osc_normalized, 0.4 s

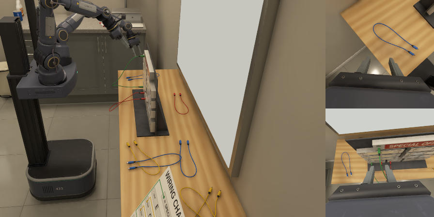R 510 -108 377, 58 0 -81, -1 -100 0, 30. L 612 386 134, 32 -33 -89, -71 -71 0, 54. Base. Camera 438 -1812 950, 15 85 -51, 99 -16 4

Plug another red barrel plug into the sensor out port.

[-0.002, -0.002, 0.001, 0.000, 0.000, 0.000, 0.45, -0.001, -0.002, 0.002, 0.000, 0.000, 0.000, 0.02, 0.006, 0.021, -0.031]
